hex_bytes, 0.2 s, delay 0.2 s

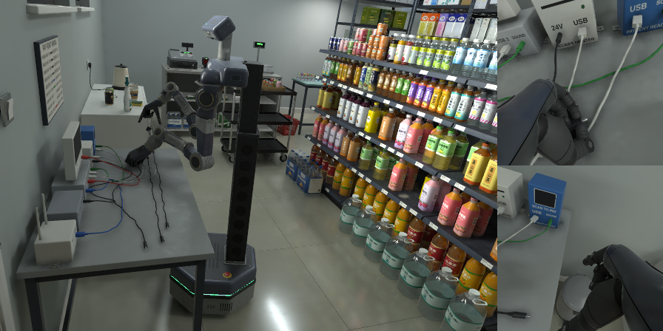R -521 594 2033, 1 94 -34, -100 0 -5, 72, tips 15 -12 123, 15 106 124, 6 44 74, -10 40 66, -21 40 59. L -529 759 1750, -22 93 28, 80 0 60, 1, tips 20 -34 103, 19 -57 105, 6 -44 70, -10 -40 63, -21 -39 57. Base. Camera 752, 4 37 93, 99 -10 0

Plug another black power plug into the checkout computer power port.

8008008008008008003FD8008008008008008008008008008008008008008008007E18057F2773813934F3A8007F18087F88038077F57FD8128017F47F8800800800800800800
